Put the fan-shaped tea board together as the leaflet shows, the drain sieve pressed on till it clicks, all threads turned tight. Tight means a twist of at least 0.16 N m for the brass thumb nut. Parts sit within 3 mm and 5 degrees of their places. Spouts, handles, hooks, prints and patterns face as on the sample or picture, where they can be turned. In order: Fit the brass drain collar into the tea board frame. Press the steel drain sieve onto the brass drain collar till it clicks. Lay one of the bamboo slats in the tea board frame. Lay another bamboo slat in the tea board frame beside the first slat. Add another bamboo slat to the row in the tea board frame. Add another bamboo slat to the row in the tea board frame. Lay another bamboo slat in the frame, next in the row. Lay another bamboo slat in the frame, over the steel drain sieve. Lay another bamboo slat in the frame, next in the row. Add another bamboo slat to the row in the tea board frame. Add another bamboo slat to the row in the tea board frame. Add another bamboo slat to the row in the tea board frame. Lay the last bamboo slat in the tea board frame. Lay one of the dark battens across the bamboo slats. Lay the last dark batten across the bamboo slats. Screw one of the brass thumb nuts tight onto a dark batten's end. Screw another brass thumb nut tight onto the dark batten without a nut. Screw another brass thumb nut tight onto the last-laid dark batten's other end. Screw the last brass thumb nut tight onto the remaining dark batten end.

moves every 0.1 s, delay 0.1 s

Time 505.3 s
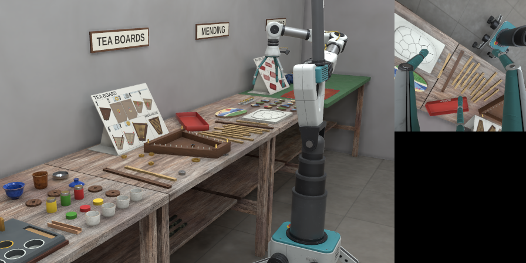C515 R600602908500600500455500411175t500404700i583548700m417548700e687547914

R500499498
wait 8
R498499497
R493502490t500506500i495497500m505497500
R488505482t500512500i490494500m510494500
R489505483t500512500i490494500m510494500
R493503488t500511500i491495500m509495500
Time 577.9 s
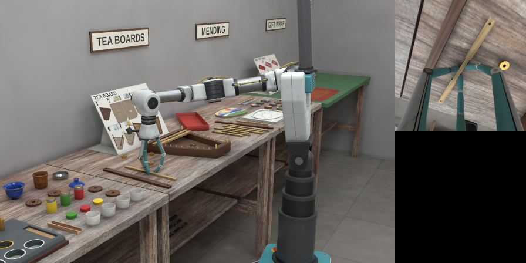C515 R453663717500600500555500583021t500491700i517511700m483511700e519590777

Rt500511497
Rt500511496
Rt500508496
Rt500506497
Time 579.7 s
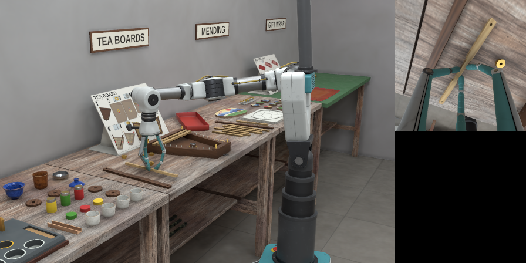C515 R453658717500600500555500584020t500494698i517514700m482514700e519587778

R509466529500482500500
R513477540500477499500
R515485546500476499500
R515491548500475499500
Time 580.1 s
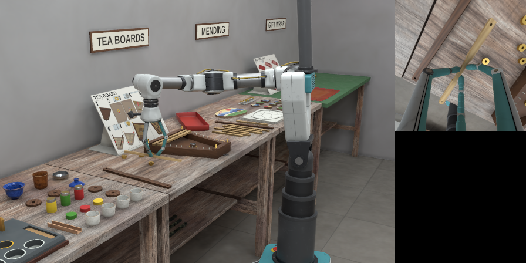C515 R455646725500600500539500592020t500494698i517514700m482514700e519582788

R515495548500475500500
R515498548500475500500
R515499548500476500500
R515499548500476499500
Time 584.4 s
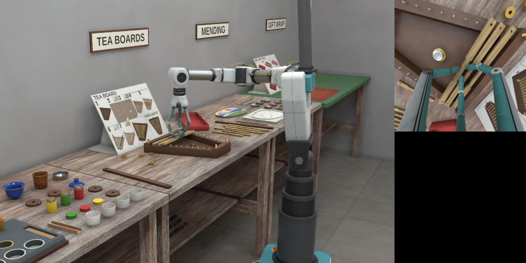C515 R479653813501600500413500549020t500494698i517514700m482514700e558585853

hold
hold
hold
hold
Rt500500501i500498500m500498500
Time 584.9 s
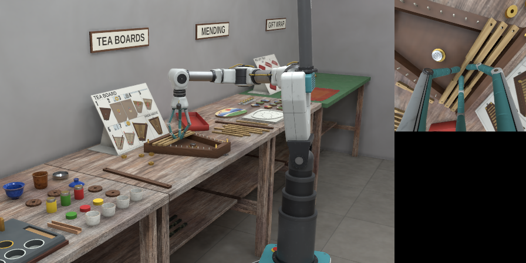C515 R479654813500600500413500549020t500494698i517514700m482514700e558585853

R500499499t500501500i500500501m500500501
Rt500500499i501501500m499501500
Rt500499499i502501500m498501500
R500499499t500498499i503501499m497501499
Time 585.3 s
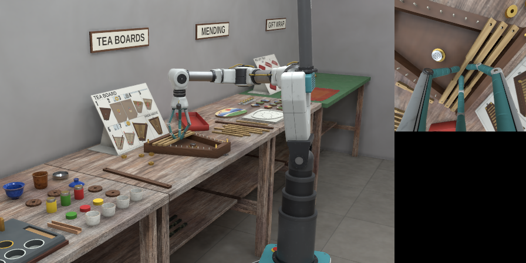C515 R479654813500600500413500549022t500493699i518514701m482514701e558585853

Rt500498500i503502500m497502500
Rt500498500i503502500m497502500
Ri503503500
Ri503503500m497503500
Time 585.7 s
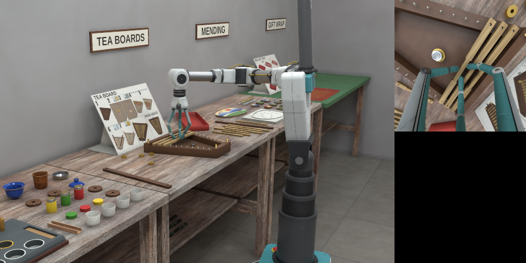C515 R479654813501600500413500549027t500490698i520514700m479514700e558585853

Ri503503500
hold
Ri503504501m498503501
hold
Rm498504501
Ri502504501
R500497499
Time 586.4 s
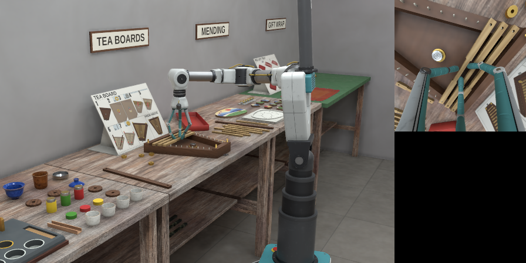C515 R479654813501600500413500549029t500489698i522515700m478515700e558585853

R500490500i502505501
R502482502500501500500m498504500
R513475513500507500500m498504500
R528474524500514500500i500501500m500499500
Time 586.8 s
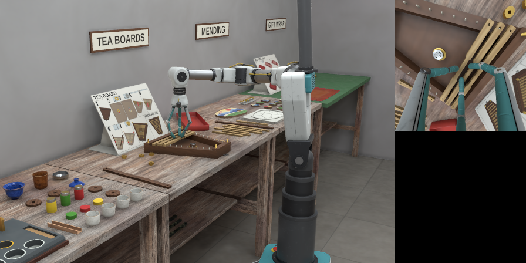C515 R479651814500600500413500550034t500489698i523519701m477519700e558584854

R541479537500520500500t500493501i498495500m503495500
R547485543500523500500t500492501i496493499m505493499
R550492547500524500500t500493501i495493499m505494499
R551496547500525500500i495495499m504496499
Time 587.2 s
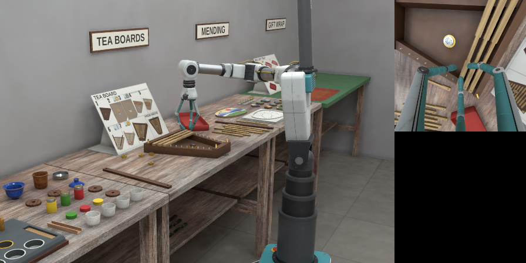C515 R492645826500600500427500568031t500482699i521514700m480513700e570581861

R552498547500525500500
R553499547500525499500
R552499548500525499500
R551498548500525499500
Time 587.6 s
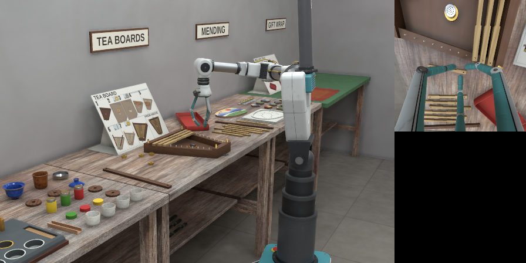C515 R509644843500600500449500586027t500481699i517510699m483511699e591580869

R551498547500524500500
R552498547500524500500
R552499548500525500500
R552499548501525499500
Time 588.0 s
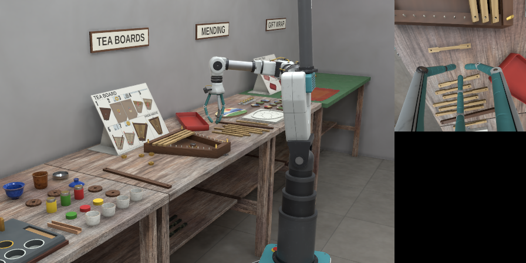C515 R526644860500600499476501597027t500481699i517510699m483511699e612578872

R551499548501525499500
R551498547500525499500
R552498547500525500500
R552498548500525500500
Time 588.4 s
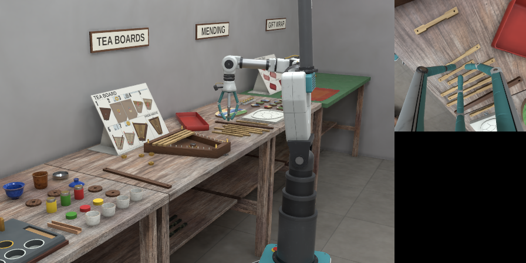C515 R545644879500600499509501600027t500481699i517510699m483511699e634574870

R552500548501524500500
R551503547501524500500
R548509544501524500500
R544516540500522500500
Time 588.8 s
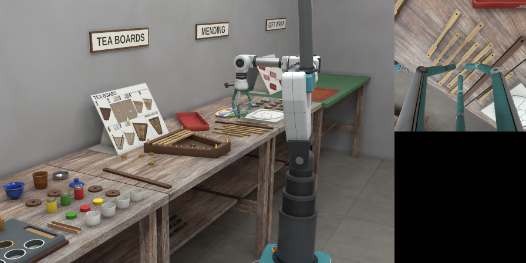C515 R559645894500600500533500594027t500481699i517510699m483511699e644571868

R533523530500515500500e514500495
R522527519
R511525509501503499500
R505519503
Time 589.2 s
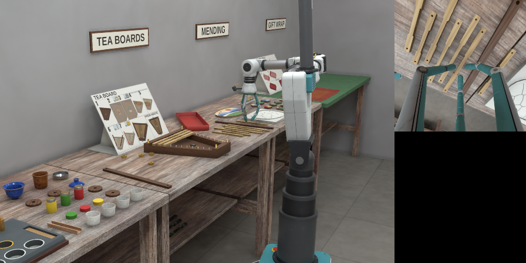C515 R570654904500600499549501587027t500481699i517510699m483511699e650570865

R501511500
hold
hold
hold
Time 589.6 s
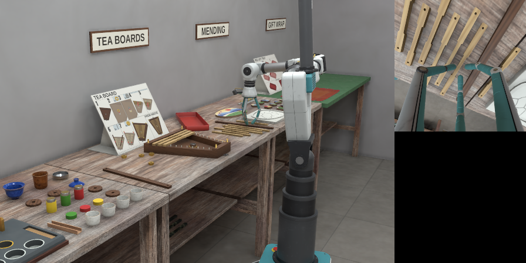C515 R570658905501600500549500587027t500481699i517510699m483511699e650571866

R501498498
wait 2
R500503498
R500508498
R500512498
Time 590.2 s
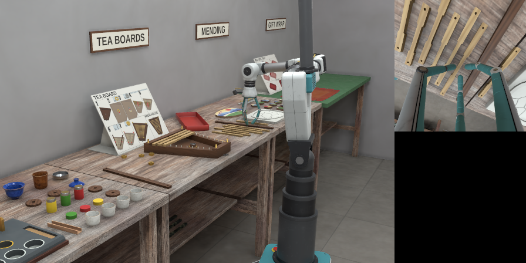C515 R571658904500600500549500587027t500481699i517510699m483511699e650571866

R500512498500501501500
R500510498
R500507499
R501504499500500500500
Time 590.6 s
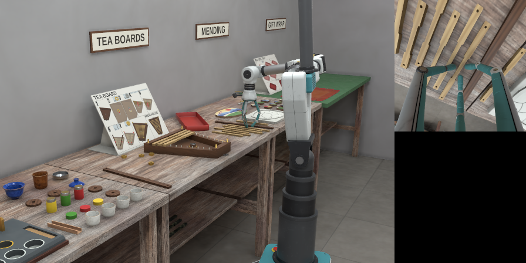C515 R570662904500600500549500587027t500481699i517510699m483511699e649571866

hold
hold
hold
Rt500505501
hold
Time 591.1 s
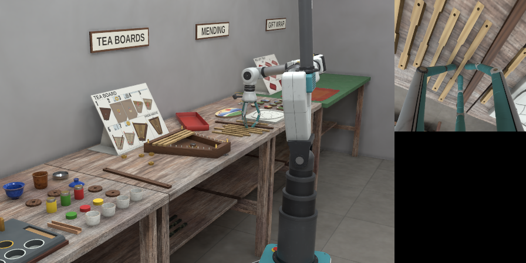C515 R570664904500600500549500587027t500481699i517510699m483511699e649571866

Rt500506500
Rt500508499
Rt500508499
Rt500506499
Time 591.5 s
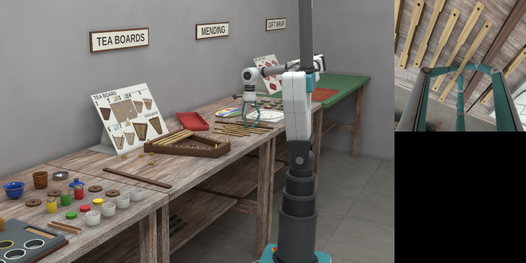C515 R570664904500600500549500587022t500488700i517510699m483511699e649571866

Rt500508499
Rt500508499
Rt500509498
Rt500508497
